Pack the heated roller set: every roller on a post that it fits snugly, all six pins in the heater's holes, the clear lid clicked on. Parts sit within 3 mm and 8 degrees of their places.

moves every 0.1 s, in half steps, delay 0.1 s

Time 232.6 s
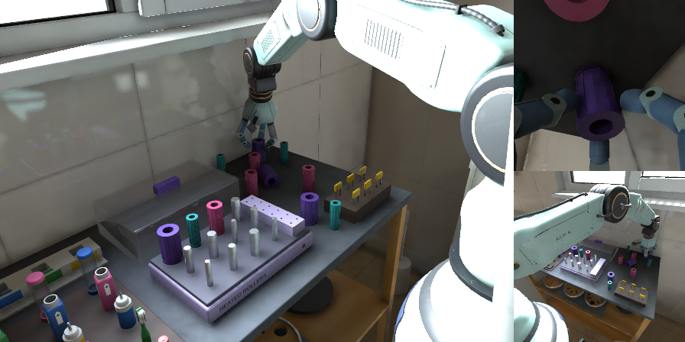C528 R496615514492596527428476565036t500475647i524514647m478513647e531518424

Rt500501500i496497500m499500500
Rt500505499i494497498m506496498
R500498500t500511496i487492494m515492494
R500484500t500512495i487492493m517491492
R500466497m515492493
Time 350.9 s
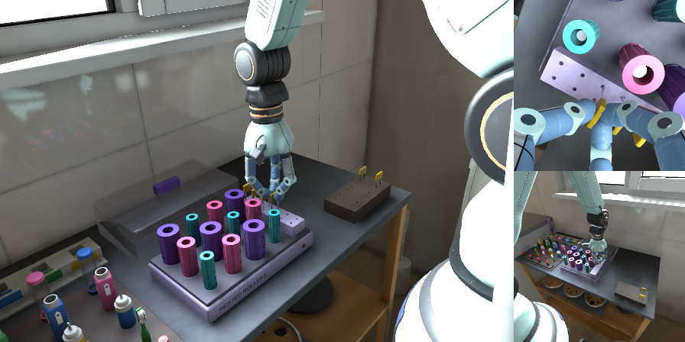C528 R504602422504600496427506568003t500488646i506505644m494506644e529466388

Rt500497500i503502500m497501500
Rm498501500
hold
Ri501500500
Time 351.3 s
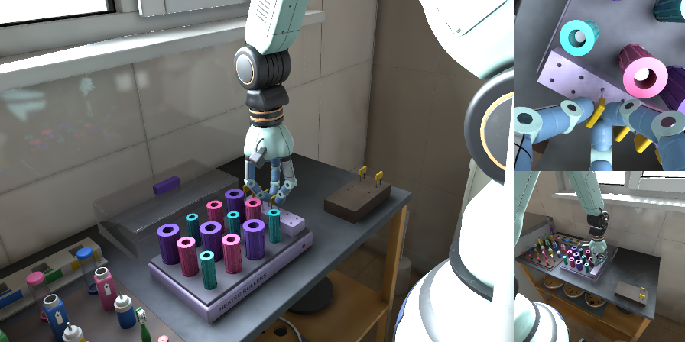C528 R504603422504600496427506568009t500485647i508507645m491507644e529466388

R500496500t500499500i503500501m497501501
R500484500i504501502m496501502
R505470503t500499500i505501502m496501502
R523458512m497501501
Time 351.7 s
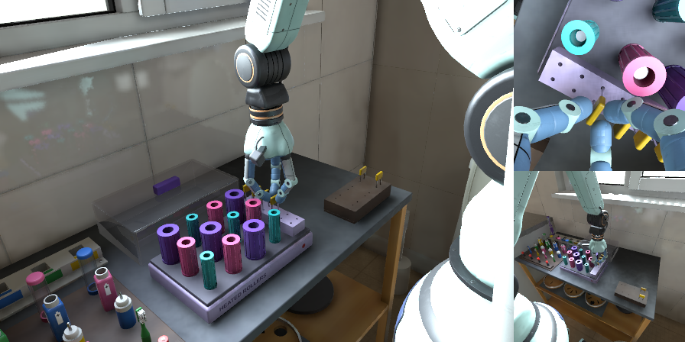C528 R504601422504600496427506568013t500484647i511508646m489508645e531464387

R543458524t500496500i505502501m495502501
R565480537i504502500
R580504546500500500500
R585514552501500502500t500499500
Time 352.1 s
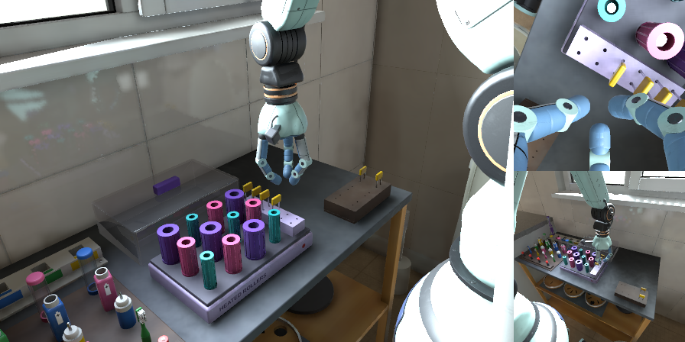C528 R515595428504600496427506568021t500481647i516510647m484509647e539461388

R583514550
R585514549
R585512549
R585514549503500500500
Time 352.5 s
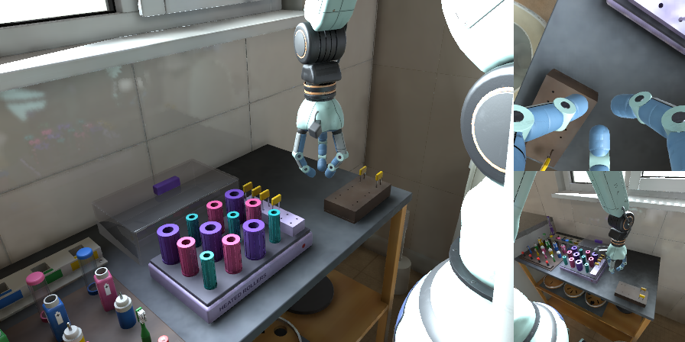C528 R533598439503600496427505568023t500480647i517510646m483510647e546464395

R585514549
R586514551
R584514548502502499500
R580514546
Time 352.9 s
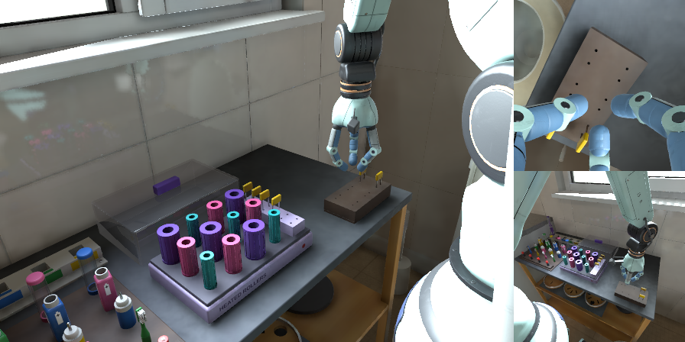C528 R552601450502600497427504568023t500480647i517510646m483510647e555468403

R571516542
R546522527
R519526510
R504516502
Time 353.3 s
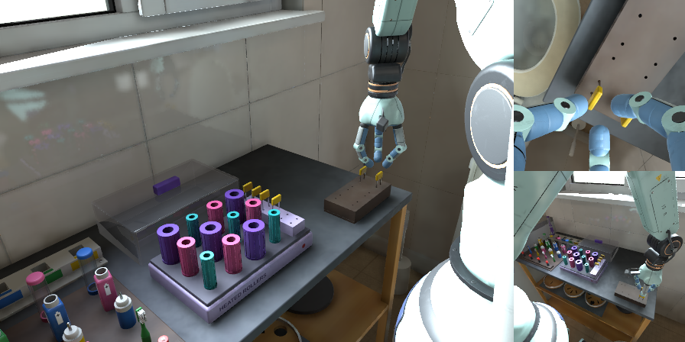C528 R565605458502600497427504569023t500480647i517510646m483510647e560472408

R500506500503500500500
R498500501
hold
hold
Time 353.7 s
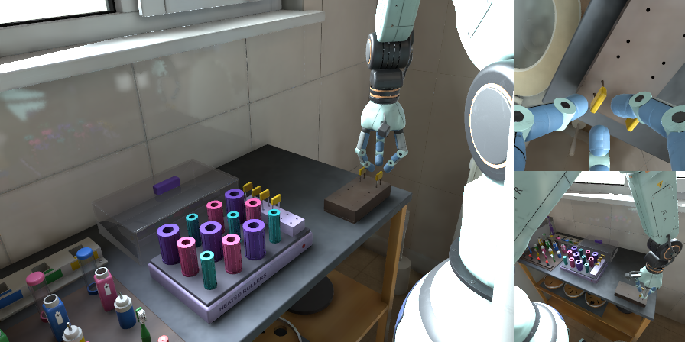C528 R565607458502600498428503569023t500480647i517510646m483510647e560473409

R500502500t500501500i500499500m501499500
R500510500t500503499i497498499m504498498
R500520500t500506498i492495497m508495496
R500524500t500504500i496498500m504498500
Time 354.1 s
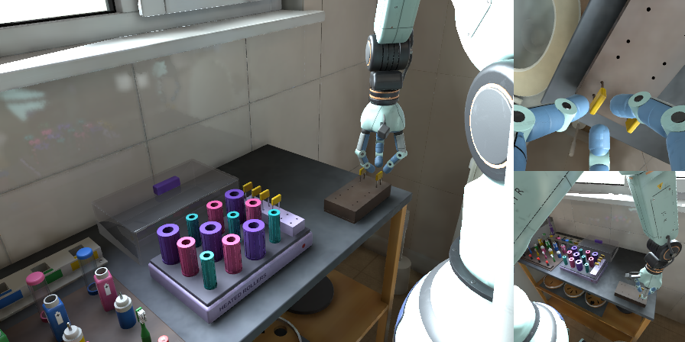C528 R565609458502600498427503569017t500483646i514508646m487508645e560474410

R500524500t500503501
R499514498t500502501i499499502m500500502
Rt500504501i497498501m503498501
R500500500t500505500i496498500m504498500
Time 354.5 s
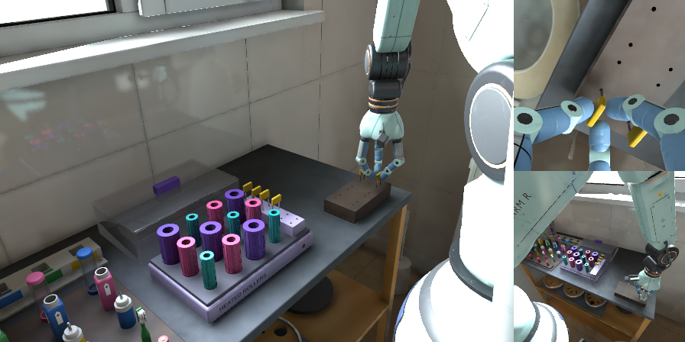C528 R565612458502600498427503569011t500486647i512507647m488507647e560476412

Rt500499500i495497500m502499500
Rt500499499i495497499m499500499
Ri495496499
Rt500507497i496497497m505496497
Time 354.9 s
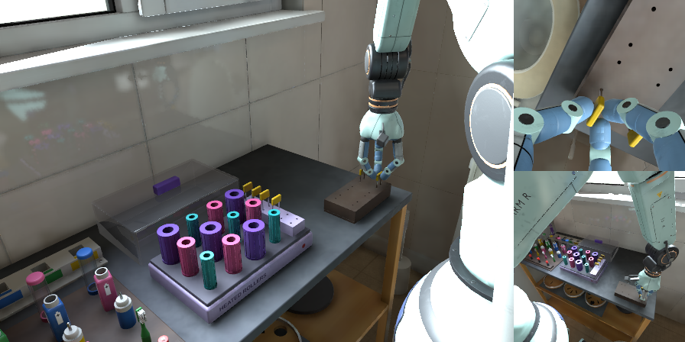C528 R565612458502600498427503569008t500485647i507505647m489507646e560476412

Rt500513495i492494494m512493494
Rt500517492i487491490m517490490
Rt500515493m514490492
Ri488489490m511490492
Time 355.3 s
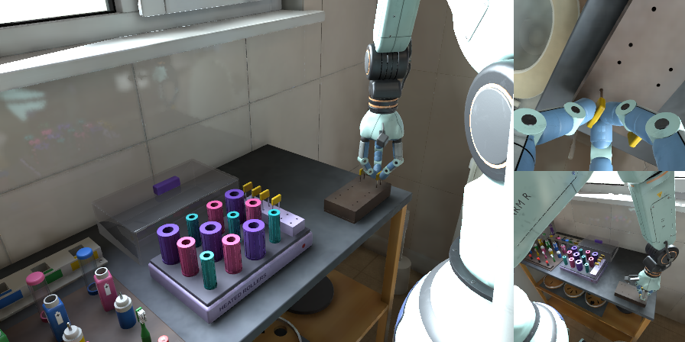C528 R565612458502600498427503569002t500489646i506505646m494505645e560476412

Rt500513493
Ri488489491
R500498500
R500484500
R500468500
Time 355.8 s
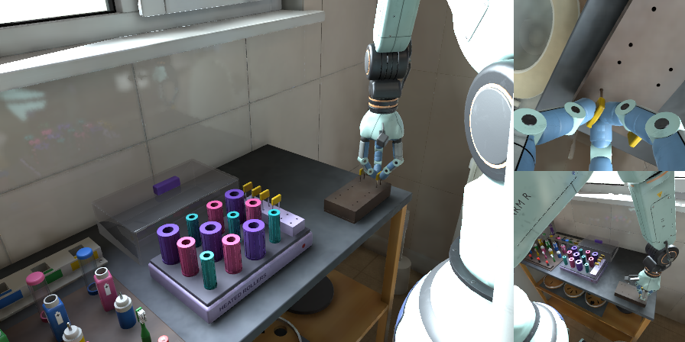C528 R565612458502600498427503569002t500488647i506505646m494505645e560475411

R500454500i489489491m510489492
R499448498
R497444497
R489444493
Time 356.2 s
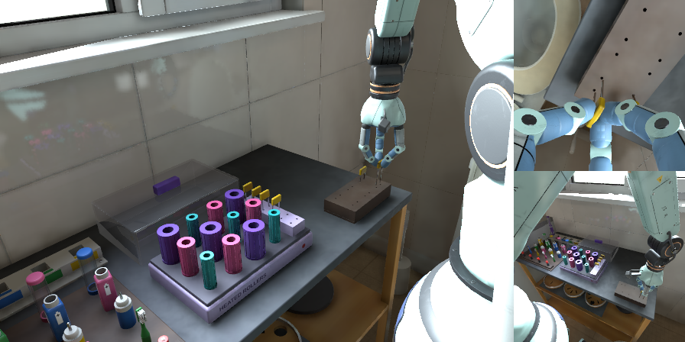C528 R565601458502600499427503569002t500488647i506505646m494505645e560468405

R463458474499500498500
R435476456i490488491m510488492
R421490446
R415496441497500500500
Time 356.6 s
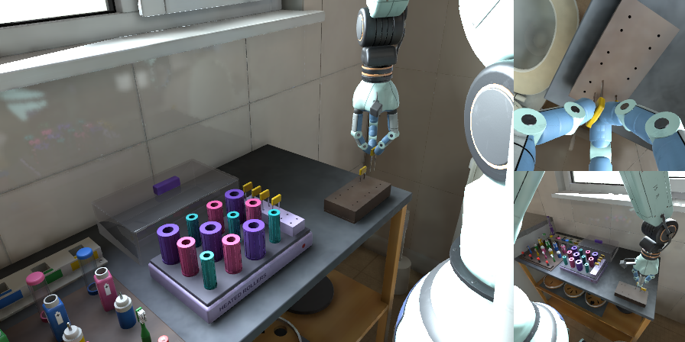C528 R555594451503600498427503569002t500488647i506504646m494504645e555462396

R416498440
R415498441
R415498441497500500500t500515492i490489492m509489492
R413498439
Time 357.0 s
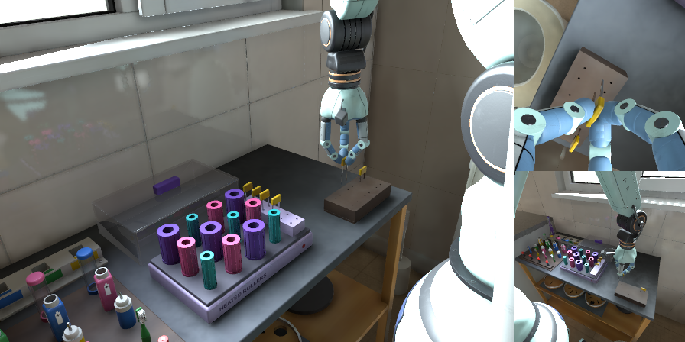C528 R536593438504600498428504569002t500488647i506504645m494504645e546459389

R413498439
R415498441i491489492m508488493
R419500443497500500500
R425502448
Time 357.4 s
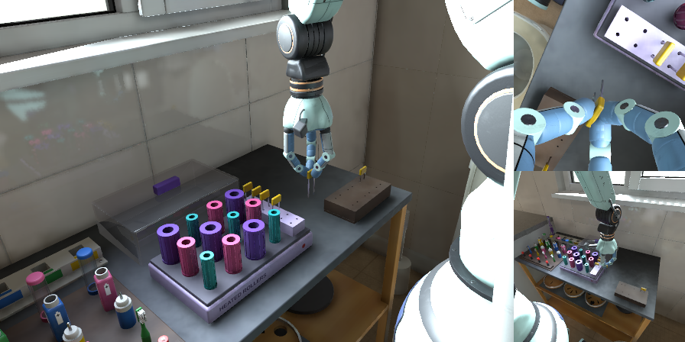C528 R517593424504600497428505569002t500488647i506504646m494504645e539458383

R451512466
R477522485
R492518496
R497508500i492488493m507488493
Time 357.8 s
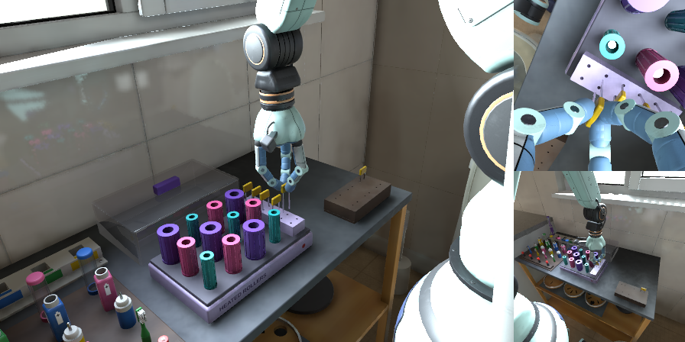C528 R508596418505600496428506569002t500488647i506504646m494504645e534460383

R499502498
hold
hold
hold
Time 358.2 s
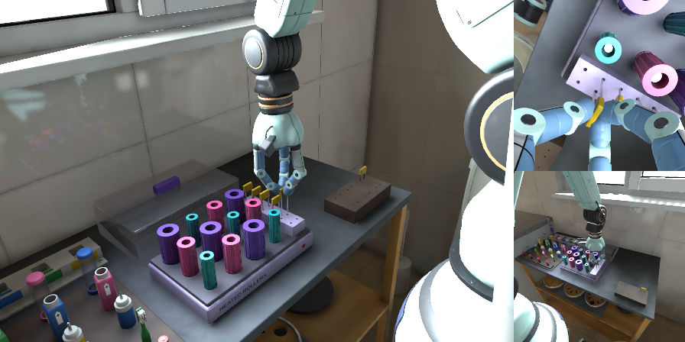C528 R508596417504600496428506569002t500487647i506504646m494504645e534460383

R501502502
R501506502
R498510501501502502500t501516492i493488493m506487493
R498512501
R500510500
